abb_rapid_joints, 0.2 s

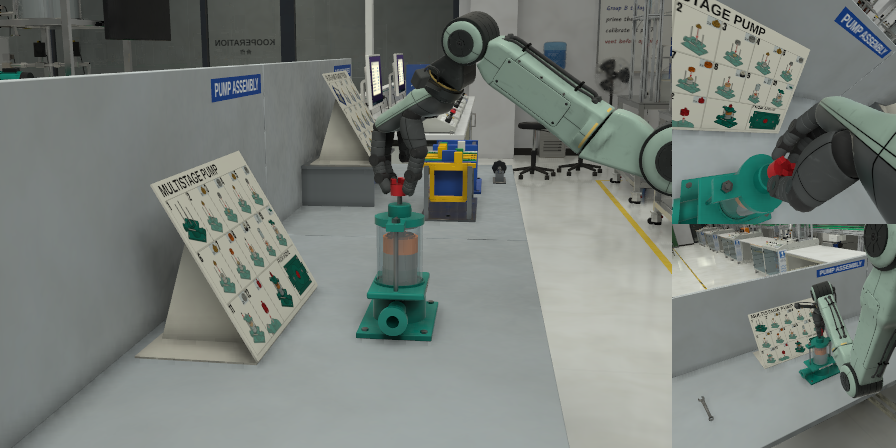R joints 14 9 116 -14 -91 20, 581 -155 236, 1 0 -100, 79 -62 1, 19, tips 20 37 148, 31 75 150, 7 76 149, -14 52 68. Torso joints 828. Base. Camera 437 1217 448, 18 -96 -20, -98 -18 -1
MoveAbsJ [13.7,9.1,116.4,-14.1,-90.5,19.9], vmax, fine, tool0;
g_MoveTo 18.8;
Set_thumb [20.3,37.3,148.2];
Set_index [30.8,75.0,149.8];
Set_middle [6.9,75.6,148.7];
Set_ring [-14.2,52.0,67.6];
Set_torso [828.5];
Set_base [0.0,0.0,0.0];

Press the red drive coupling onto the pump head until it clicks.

MoveAbsJ [13.8,8.6,115.4,-14.1,-89.4,20.0], vmax, fine, tool0;
g_MoveTo 3.4;
Set_thumb [26.2,77.8,129.3];
Set_index [27.1,53.2,141.4];
Set_middle [6.7,57.3,140.3];
Set_ring [-13.8,51.4,67.5];
Set_base [-0.2,0.0,0.0];
